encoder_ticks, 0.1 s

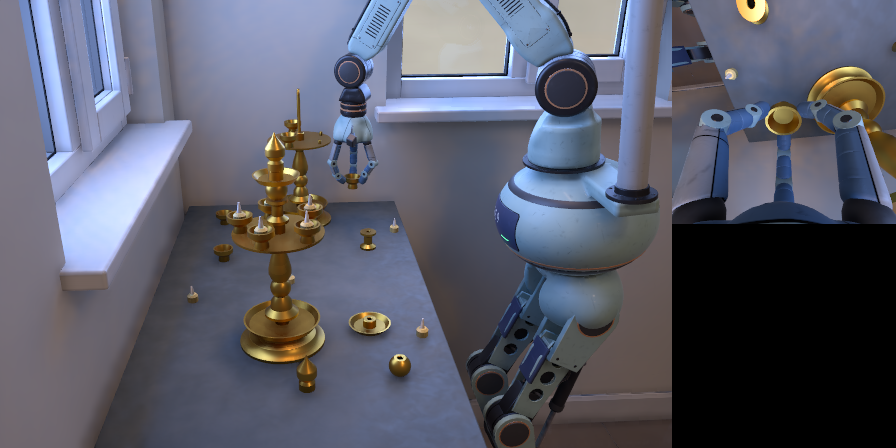R joints 20 29 116 1 29 15, 407 -160 131, 1 -3 -100, 80 -60 2, 36, tips 0 -26 146, 22 13 146, -23 13 146. Torso joints 308. Base. Camera 525 1345 648, -5 -92 -39, -100 5 -1
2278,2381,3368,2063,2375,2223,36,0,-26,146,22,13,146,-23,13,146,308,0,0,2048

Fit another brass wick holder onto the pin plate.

2251,2329,3337,2058,2452,2245,22,0,-16,142,8,5,140,-9,5,140,308,0,0,2048
